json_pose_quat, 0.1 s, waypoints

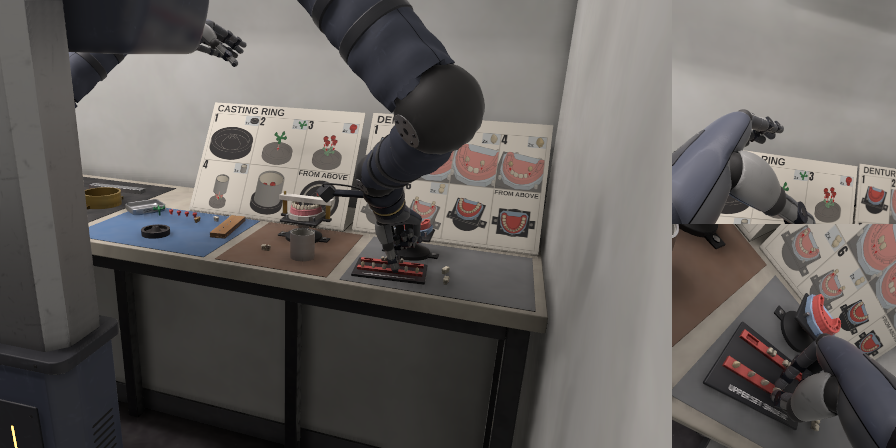R 356 -378 24, -1 -19 -98, 100 -4 0, 0, tips 15 40 124, 16 55 125, 6 44 67, -10 41 60, -21 40 54. L 561 36 394, 39 -74 -55, -92 -26 -29, 96, tips 15 12 123, 21 -106 124, 4 -106 125, -13 -107 122, -28 -104 102. Base. Camera -594 -497 410, 92 23 -31, 25 -97 3
{"right": {"position": [0.356, -0.378, 0.024], "rotation": [0.066, 0.719, 0.688, -0.069], "gripper": 0.000, "thumb": [0.015, 0.040, 0.124], "index": [0.016, 0.055, 0.125], "middle": [0.006, 0.044, 0.067], "ring": [-0.010, 0.041, 0.060], "little": [-0.021, 0.040, 0.054]}, "left": {"position": [0.561, 0.036, 0.394], "rotation": [0.170, 0.660, -0.583, 0.442], "gripper": 0.096, "thumb": [0.015, 0.012, 0.123], "index": [0.021, -0.106, 0.124], "middle": [0.004, -0.106, 0.125], "ring": [-0.013, -0.107, 0.122], "little": [-0.028, -0.104, 0.102]}, "base": [0.000, 0.000, 0.000]}

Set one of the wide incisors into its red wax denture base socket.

{"right": {"position": [0.357, -0.378, 0.026], "thumb": [0.016, 0.043, 0.123], "index": [0.018, 0.050, 0.124], "ring": [-0.010, 0.041, 0.059]}, "left": {"position": [0.561, 0.036, 0.395]}}
